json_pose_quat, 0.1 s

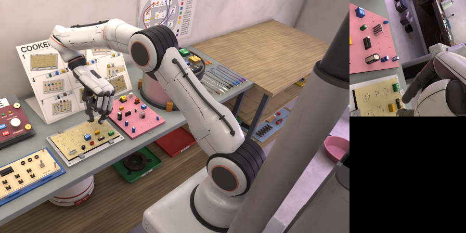R 590 72 70, -24 31 -92, -80 -59 1, 2, tips 21 49 177, 23 84 178, 9 61 103, -14 57 91, -30 55 84. Base. Camera -111 488 780, 49 -60 -64, -69 -71 15
{"arm": {"position": [0.590, 0.072, 0.070], "rotation": [0.086, -0.874, 0.443, 0.182], "gripper": 0.002, "thumb": [0.021, 0.049, 0.177], "index": [0.023, 0.084, 0.178], "middle": [0.009, 0.061, 0.103], "ring": [-0.014, 0.057, 0.091], "little": [-0.030, 0.055, 0.084]}, "base": [0.000, 0.000, 0.000]}

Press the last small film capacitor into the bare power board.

{"arm": {"position": [0.596, 0.054, 0.068], "rotation": [0.054, -0.930, 0.310, 0.189], "index": [0.022, 0.084, 0.178], "middle": [0.009, 0.061, 0.105], "ring": [-0.014, 0.057, 0.094]}}
